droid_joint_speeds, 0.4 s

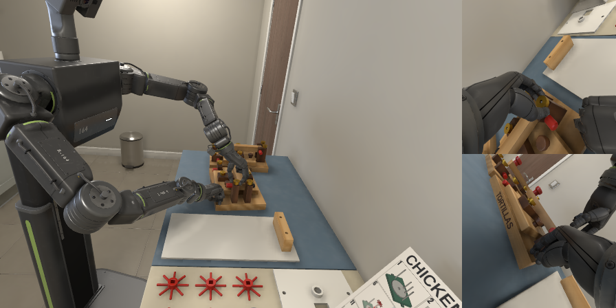R joints 50 16 -90 84 -4 -21 48, 503 129 898, 41 30 -86, 36 81 45, 0, tips 14 45 100, 23 47 107, 4 35 101, -8 36 47, -18 35 43. L joints 76 46 -97 104 40 -62 75, 556 166 982, 0 0 -100, -100 -1 0, 21, tips 13 -23 105, 20 -58 106, 5 -57 106, -8 -34 55, -17 -33 50. Torso joints 832. Base. Camera 672 -680 1469, -16 90 -41, 97 21 10

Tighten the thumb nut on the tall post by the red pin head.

[0.00, 0.00, 0.00, 0.00, 0.00, 0.00, 0.00, 1.00, -0.002, -0.032, 0.015, 0.005, 0.015, 0.008, 0.003, 0.014, 0.008, 0.000, 0.000, 0.005, 0.001, -0.001, 0.005, 0.00, 0.00, 0.00, 0.00, 0.00, 0.00, 0.00, 0.99, 0.018, -0.113, -0.080, -0.009, 0.076, -0.035, -0.002, 0.067, -0.038, 0.000, 0.000, -0.006, -0.001, 0.000, -0.008, 0.000, 0.000, 0.000, 0.000]
